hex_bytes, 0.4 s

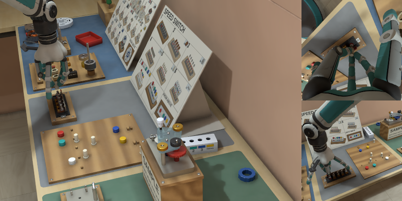R -367 761 1474, 0 100 0, 96 0 28, 8, tips 0 -12 147, 102 -33 138, 8 10 147, -7 10 146, -101 -33 138. Camera 1642, -3 50 87, 100 6 0

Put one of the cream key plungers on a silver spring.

8067F5875800800800FFF800800800800800800800800800800800800800800800
